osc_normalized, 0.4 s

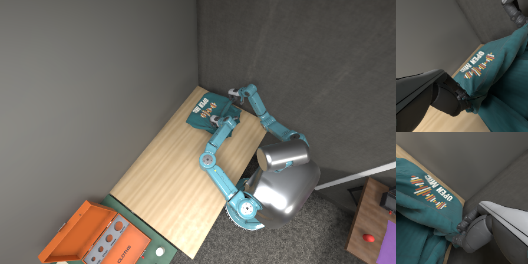R 626 -333 142, 3 0 -100, 100 3 3, 0, tips 15 28 124, 21 43 123, 4 44 124. L 574 -90 142, 3 0 -100, -100 -3 -3, 0, tips 16 -35 124, 22 -50 126, 4 -46 125. Base. Camera 206 435 1385, 30 -29 -91, -72 -69 -2

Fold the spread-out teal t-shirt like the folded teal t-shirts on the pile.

[-0.122, -0.021, -0.149, 0.001, -0.075, 0.062, 1.00, 0.000, 0.000, 0.000, 0.000, 0.000, 0.000, 0.000, 0.000, 0.000, -0.136, -0.015, -0.158, 0.008, -0.066, 0.060, 1.00, 0.000, 0.000, 0.000, 0.000, 0.000, 0.000, 0.000, 0.000, 0.000, 0.000, 0.000, 0.000]
